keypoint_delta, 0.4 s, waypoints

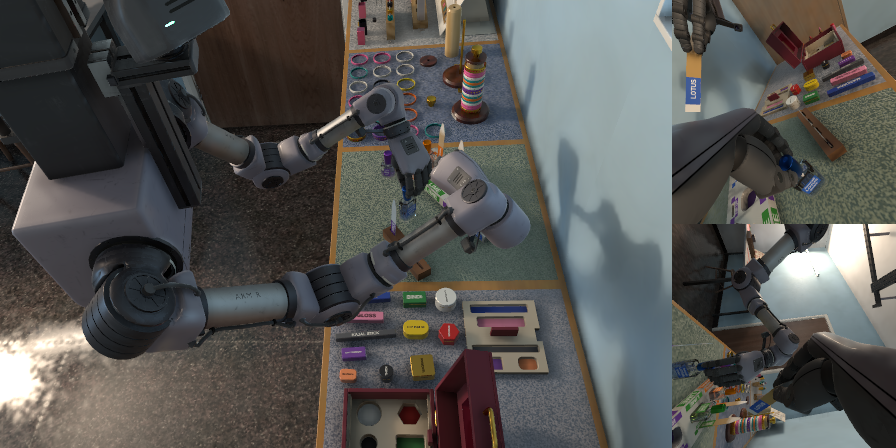R 150 793 774, 21 58 79, -77 -40 50, 0, tips 15 40 124, 21 51 126, 5 52 125, -12 43 56, -28 40 50. L 70 974 908, 3 100 -7, -44 7 90, 16, tips 15 -30 125, 22 -63 126, 5 -60 125, -11 -53 122, -30 -55 110. Base. Camera 1083, -8 77 64, 99 11 0

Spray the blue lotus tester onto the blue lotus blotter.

R500500500t502513495i499490496m500495498r500499500l500499501 L500505500498500505504499494t500504500i500496500m500495500r500495500l499495500 B500500500
